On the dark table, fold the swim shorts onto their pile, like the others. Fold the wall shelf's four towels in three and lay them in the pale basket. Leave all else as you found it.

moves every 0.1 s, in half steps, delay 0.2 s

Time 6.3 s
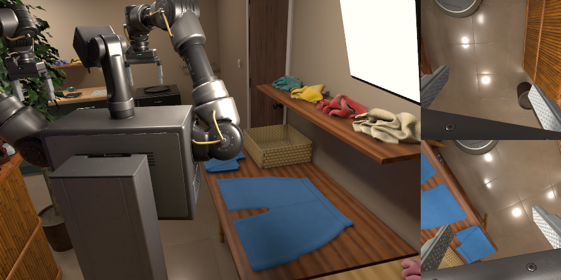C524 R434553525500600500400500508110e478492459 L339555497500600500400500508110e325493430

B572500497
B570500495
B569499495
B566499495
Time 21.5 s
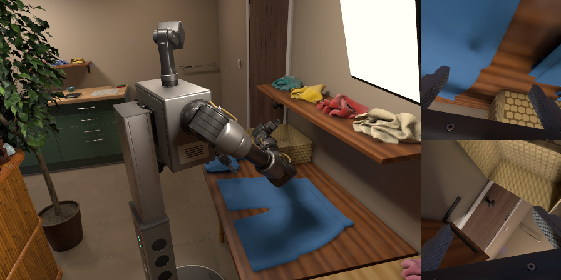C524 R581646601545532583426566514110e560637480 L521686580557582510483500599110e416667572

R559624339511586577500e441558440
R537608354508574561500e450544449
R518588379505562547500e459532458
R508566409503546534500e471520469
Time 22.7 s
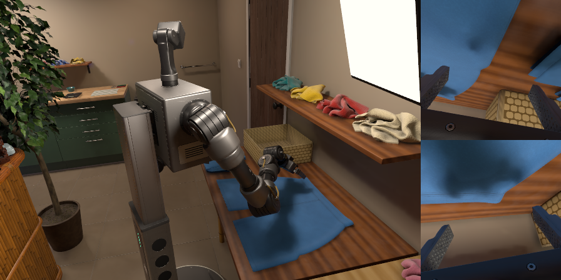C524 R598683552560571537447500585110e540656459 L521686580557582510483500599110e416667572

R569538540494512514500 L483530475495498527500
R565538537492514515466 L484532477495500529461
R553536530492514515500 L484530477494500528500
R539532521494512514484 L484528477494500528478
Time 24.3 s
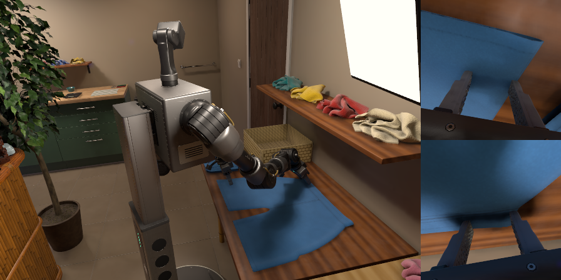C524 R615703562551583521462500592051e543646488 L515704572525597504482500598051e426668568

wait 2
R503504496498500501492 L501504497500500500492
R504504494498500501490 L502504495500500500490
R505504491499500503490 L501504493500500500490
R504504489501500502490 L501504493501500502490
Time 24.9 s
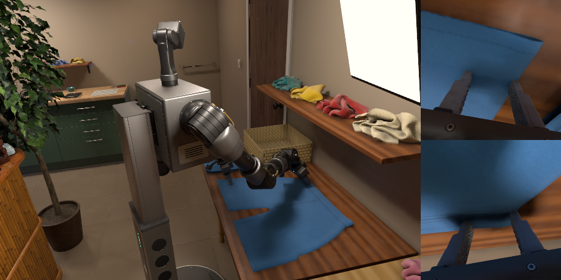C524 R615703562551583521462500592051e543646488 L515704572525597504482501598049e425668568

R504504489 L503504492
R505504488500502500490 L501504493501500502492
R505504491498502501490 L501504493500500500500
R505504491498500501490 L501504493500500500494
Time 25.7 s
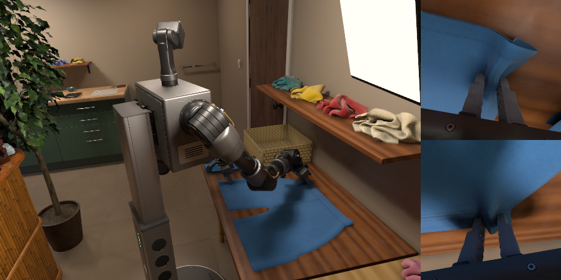C524 R617703559550584521462500592018e543647486 L516704569525597504482500598018e426668571

R506504490 L502504490501500502493
R506504490 L503504492500500500496
R505504491
hold
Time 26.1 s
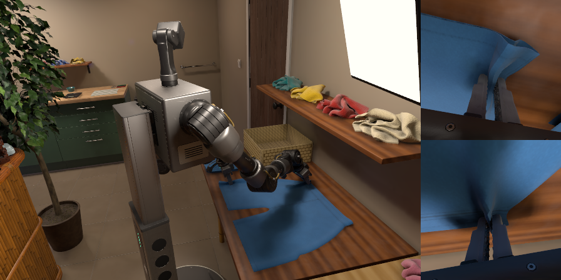C524 R617703558550584521461500592007e543648484 L516704567525597505482500598011e427668573

L499504498499500503504
L499504498499500503490
hold
L499504498500500500500
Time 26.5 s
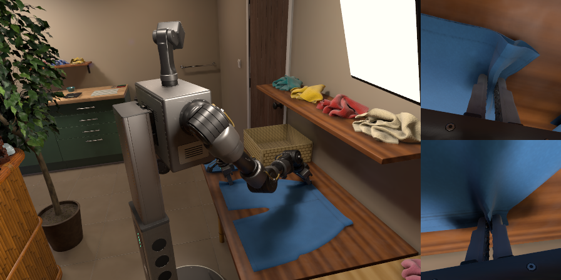C524 R617703557550584521461500592007e543648484 L516704567525597505482500598012e427668573

hold
hold
hold
hold
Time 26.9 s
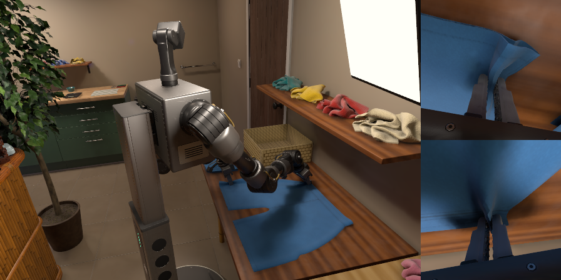C524 R617703557550584521461500592007e543648484 L516704567525597505482500598011e427668573

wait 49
R502496495 L498492496501500497500
R502488495 L499478494500500496500
R503482492 L501468493501500493500
R503478492 L503466487501500493500
R501476488 L502466486503500492500
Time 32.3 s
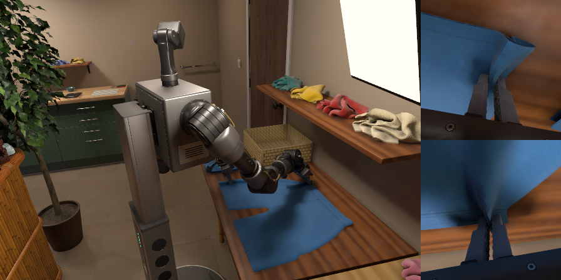C524 R617701556550584521462500592006e543649483 L516701566527596505482500598010e427668574

R501476488 L503464483501500493500
R503476487 L502464481501500493500
R505476482499502498500 L504464476502500490500
R504472476501504497500 L506460472503502487500
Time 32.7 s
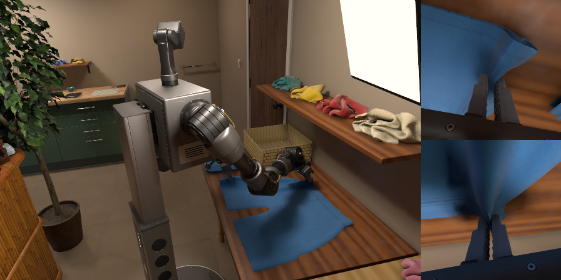C524 R618697554550584521462500592006e543649481 L517694563532594506482500598010e427667578

R505470473 L505460466502502486500
R506468468501502497500 L505460460500500487500
R508470462501502497500 L506462457500500487500
R507476461501504497500 L507468456501500488500
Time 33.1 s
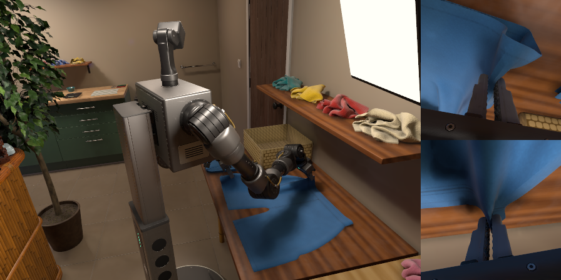C524 R618691550552583520463500593006e544651477 L518686557541591508482499598010e431666585

R508482458501504497500 L508472454501502488500
R510488457501504497500 L508478454499504489500
R509492455500504500500 L510482453496506491500
R509494451500506500500 L509486451494506492500
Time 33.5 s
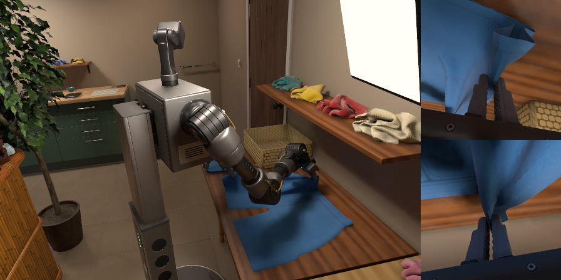C524 R620686541554582520465500594006e543653471 L519680549549587508483500598010e439665590

R510496448 L510486448494506492500
R509498446499504498500 L511488445496508491500
R510496444499506498500 L511488445494508492500
R512498443500506500500 L511490445494508492500
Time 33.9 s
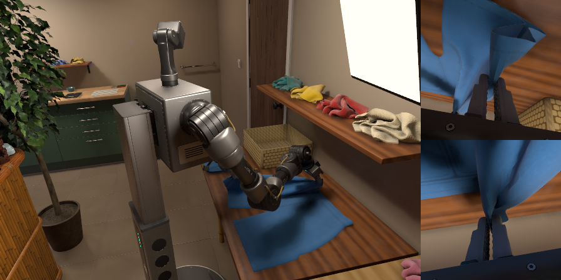C524 R622685532554582518468500595006e542655465 L521677539554584504487504599010e446665589

R510498444500506500500 L509492446494506492500
R509498446500506500500 L510494448494506492500
R510500448498506501500 L510496448495508494500
R509502451499504503500 L510500448493508495500
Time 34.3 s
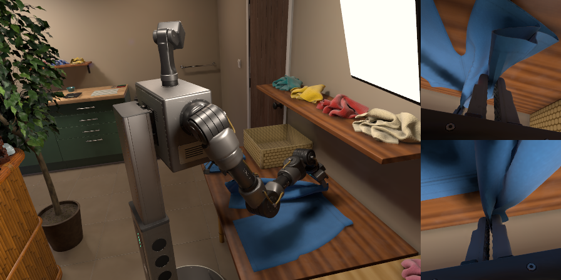C524 R624685520555582516472500596006e539657459 L523675528559581498492509599010e453664587

R509508451498504505500 L510504448490508498500
R508514454498504505500 L510508448489508501500
R508518454498506505500 L512510447490508503500
R508522454498506505500 L512514447491508500500
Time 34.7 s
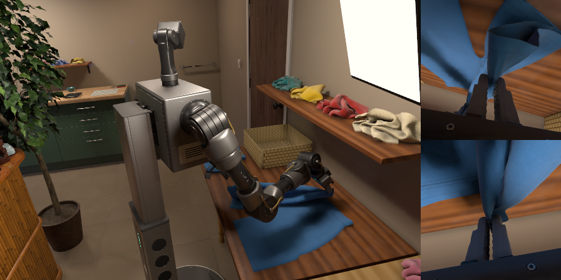C524 R626686510554583514475500597006e537658456 L526675517561579491497514599010e461662585

R510524453498506505500 L512518447491508500500
R509526455498504505500 L513518454491508500500
R508526458498504505500 L511518454491508500500
R507524461499504507500 L510516457491508500500
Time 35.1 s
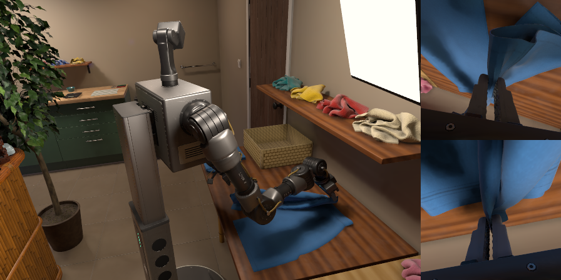C524 R627690501551585511479500598006e535659455 L528678507560578483502520598010e468660583

R506524463499506507500 L510516462492508502500
R506522468498504505500 L508514467492508502500
R505520471498502505500 L505512471
R506518472498502505500 L506510477497502499500
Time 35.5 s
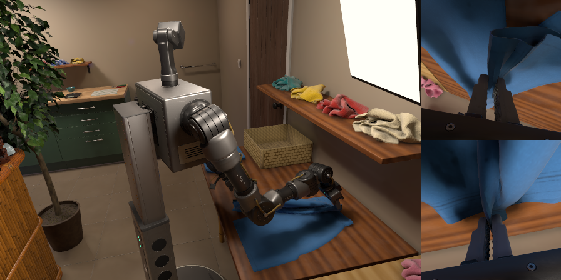C524 R629695494547588509481500598006e534660455 L530682499558577476507525597010e476656583

R505518478498500505500 L505510479
R503518479498500505500 L505508482
R504514480498500505500 L502508486
R503510487
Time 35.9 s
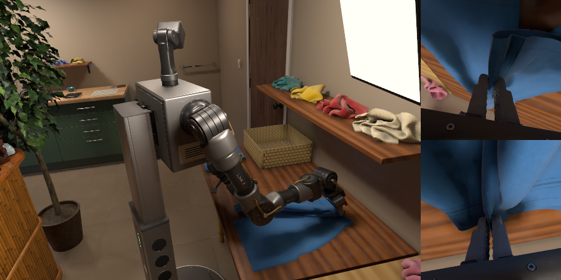C524 R630699488544590508482500598006e534660455 L532684494558577473508527596010e483652582

L501502497
L500500500
hold
R500500500
hold
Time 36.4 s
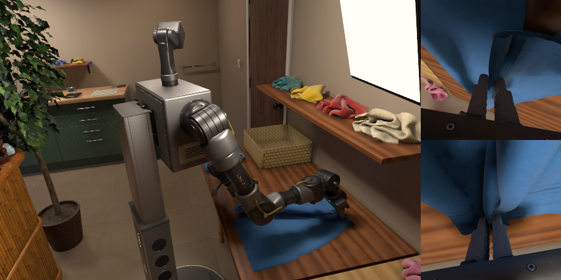C524 R630701486542590508482500598006e535659455 L532685493558577473508527596010e485651581

hold
R500500496500500500508
R503500492500500500522
R503500487
R505500487500500500532
R503500483
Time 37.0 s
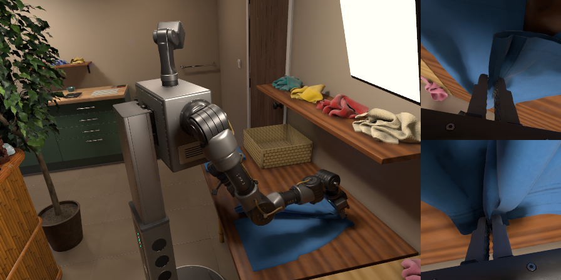C524 R630701486542590508482500598010e535659455 L532685493558577473508527596010e485651581

R503500483500500500505
R502500481
R504500476
R505500469
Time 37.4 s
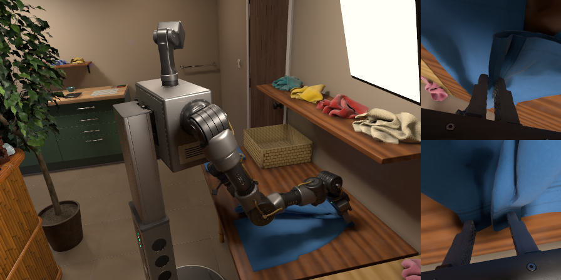C524 R631701482542591508482500598044e535660455 L532685493558577473508527596010e485651581

R507500465
R506500463
R507500461
R506500459
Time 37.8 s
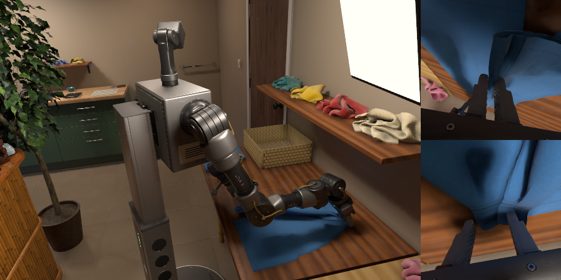C524 R632701477542590508482500598044e534660454 L532685493558577473508527596010e485651581

R507498461
R506498463
R505496466499500498503
R501486466500500496500
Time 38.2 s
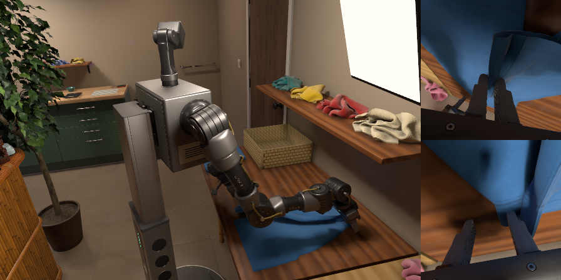C524 R633701469542590508482500598044e535660453 L532685493558577473508527596010e485651581

R497472468502500495505
R492456470501500493500
R488444472501500493500
R486434471501500493500
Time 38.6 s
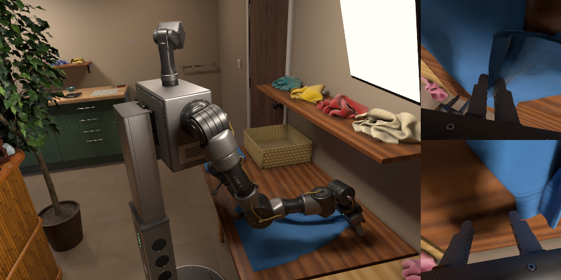C524 R634698462544589508482500598050e534660452 L532685493558577473508527596010e485651581

R488434475501500493500
R491456482
R495482494499502498503
hold
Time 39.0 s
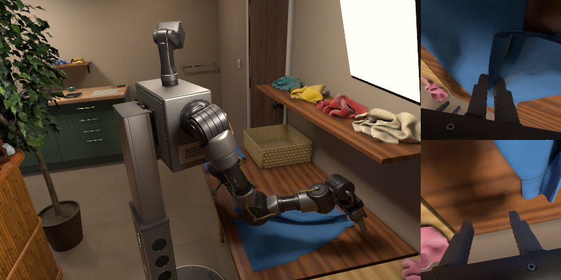C524 R631686457549587509481500598050e532661458 L532685493558577473508527596010e485651581

R500500500500500500500
hold
hold
hold
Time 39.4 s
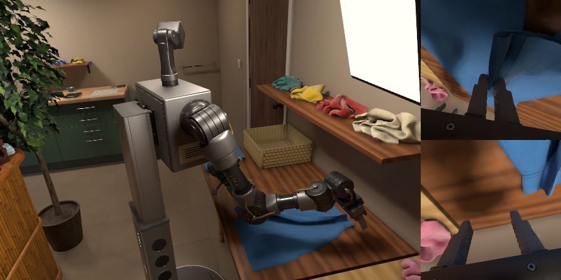C524 R631683456549587508482501598053e532661458 L532685493558577473508527596010e485651581

hold
B500500499
R499500498 B500500498
R499500494 L499500503 B500500497
R499500494500502500500 B500500495
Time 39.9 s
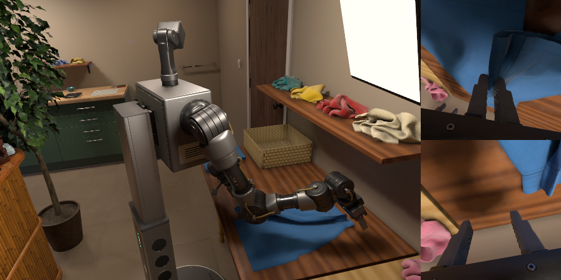C524 R631683455549587509482500598053e532660459 L532685493558577473508527596010e485651581

R499500494 L500500504 B500500494
R496500493 L500500504500498500500 B500500494
R496500493 L501500506 B500500493
R497500495 L502498508500496500500 B500500491
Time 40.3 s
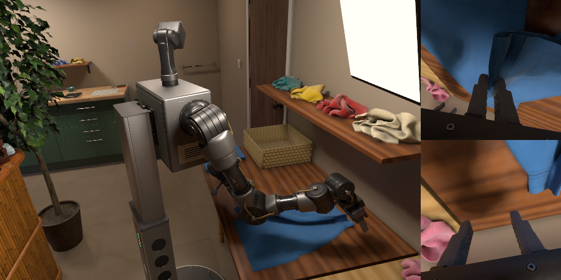C524 R630684452549587508484500599053e531661457 L532685492558577473510527596010e486651581

R499498494500502500500 L500498509 B500500490
R499498494 L500500509500496500500 B500500490
R497500495 L501500511500496500500 B500500489
R497500495 L502500513500496500500 B500500488
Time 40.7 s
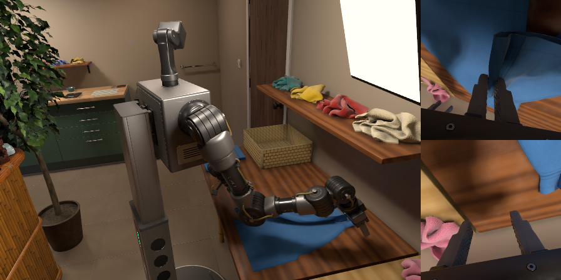C524 R628684446550587506487500599053e530661455 L532685491558577472510527596010e487651581

R497500495 L501500515500496500500 B500500487
R497500495 L501500515500494500500 B500500486
R497500495500502500500 L502498517500494500500 B500500485
R497500495 L502498517500494500500 B500500484
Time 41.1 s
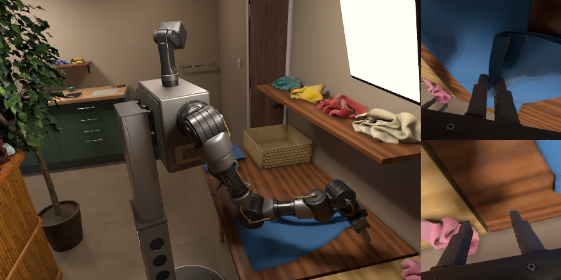C524 R626684439550587504491500600053e528661453 L532685491557577472511527596010e490651581

R497500495 L501500520500494500500 B500500484
R497500495 L501500520500494500500 B500500483
L502500521500492500500 B500500482
R498498496500502500500 L502500521500492500500 B500500481
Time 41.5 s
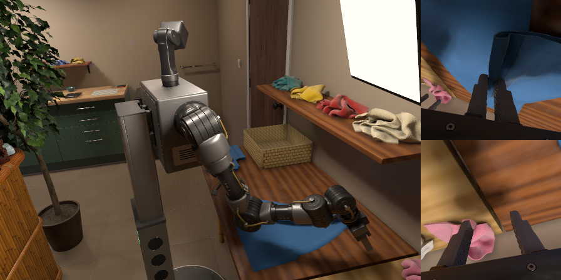C524 R622684429550587501497500600053e525661449 L532685490557577472511527596010e493651581

R497500495 L502500521500492500500 B500500481
R497500495 L503500523500492500500 B500500480
R498500496 L503500523500492500500 B500500479
R498500496 L503498525500492500500 B500500479
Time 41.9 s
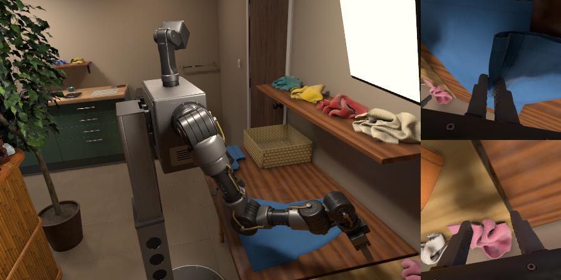C524 R617683419550587498503500600053e522661444 L532685490557577471512527596010e498651582

R498500496 L502498526500492500500 B500500478
R498500496 L503500528500490500500 B500500478
R496498497 L503500528499490498500 B500500477
R496498497 L503500528500490500500 B500500477
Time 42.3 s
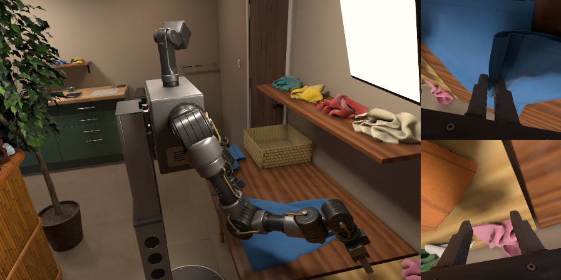C524 R612684407550587495509500600053e519661440 L532685489556577471512527595010e502651582

R498500496500502500500 L503500530500490500500 B500500476
L501502529500490500500 B500500476
L503498530499490498500e504496516 B500500476
R499500498 L503500530500490500500e492504515 B500500476
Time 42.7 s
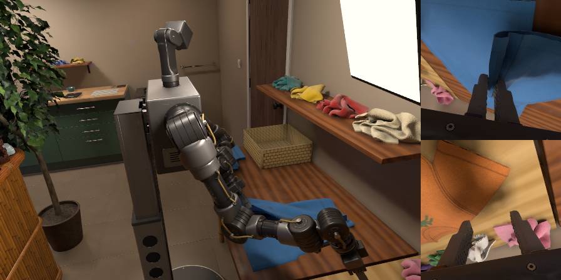C524 R604684395549587491517500599053e514661435 L532685489556577471512527595010e509649581

L504500531501488502500e492502520 B500500475
R497498499 L502500530500490500500e498496519 B500500475
L502500530500490500500e503494519 B500500476
L504500531500490500500e504494518 B500500475
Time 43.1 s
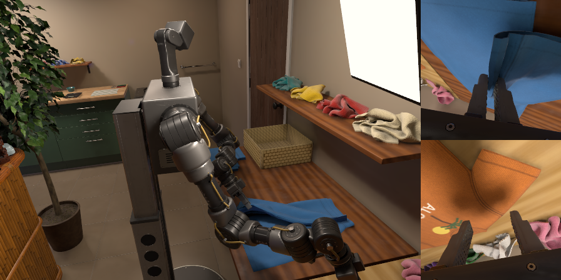C524 R596684383548587487525500597053e509661430 L532685489557577470513527595010e515649580

L503502532501488502500e499498521 B500500475
R499500498 L503498532500488500500e502494517 B500500475
L503498532501488497500e502494517 B500500475
L504500531502490499500e502494517 B500500475
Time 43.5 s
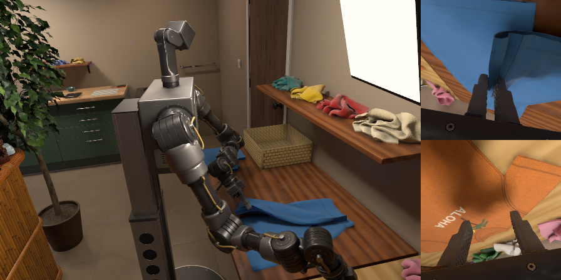C524 R586684373547587484532500595053e504661426 L532685489556577470513527595010e522648579

L504500531500490500500e501496520 B500500475
L504500531500490500500 B500500475
L503500532500488500500 B500500475
R501498502 L503500532500488500500 B500500476
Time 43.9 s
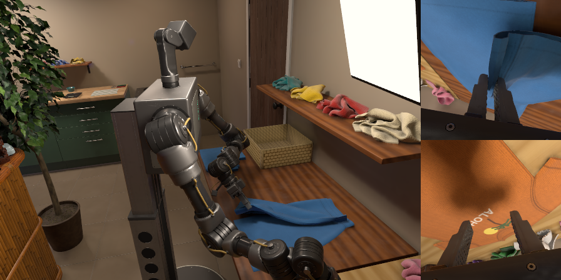C524 R576684362546587480539500592053e498661422 L532685489556577471513527595010e528647577

R502500504 L502500530500488500500 B500500477
R504500503 L504498531500490500500 B500500477
L504500531500490500500 B500500477
L503500530500490500500 B500500477
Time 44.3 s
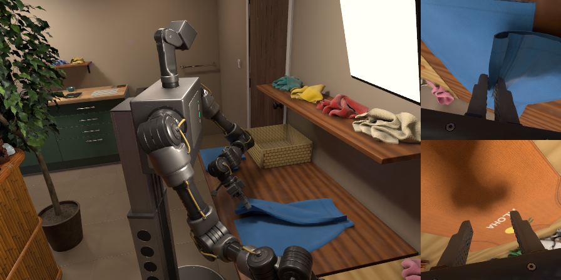C524 R566683354544587477546500589053e492661419 L531685489557577471513527595010e534646574

R501500502 L503500528500490500500 B500500478
L501500529500490500500 B500500478
R502500504 L503500528500490500500 B500500479
R504498503 L505500529500490500500 B500500480
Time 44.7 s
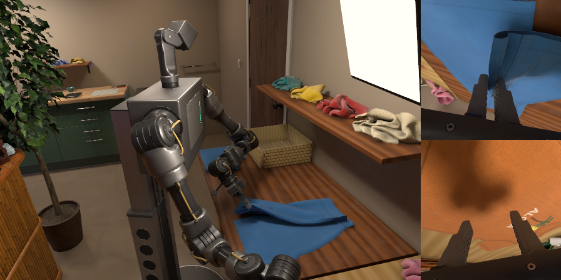C524 R556684346543587474552500586053e486661416 L532685489557577471512527595010e539645572

R504498503500498500500 L503500528500490500500 B500500480
R504500503 L502500526500492500500 B500500481
R504500503 L503500525500492500500 B500500482
R504500503 L503500525500492500500 B500500482
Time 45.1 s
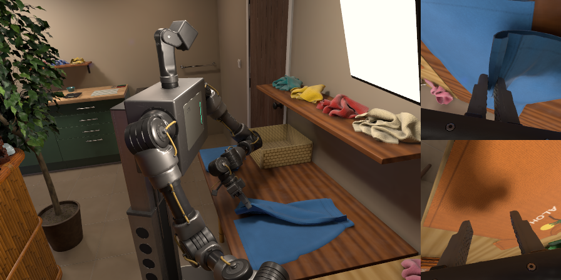C524 R546683340541587471557500582053e481661413 L532685489557577471512527595010e543645569

R504500503 L503500523500492500500 B500500483
R504500503 L502500521500492500500 B500500484
R504500503500498500500 L502500521500492500500 B500500485
R504500503 L502500521502492499500 B500500485
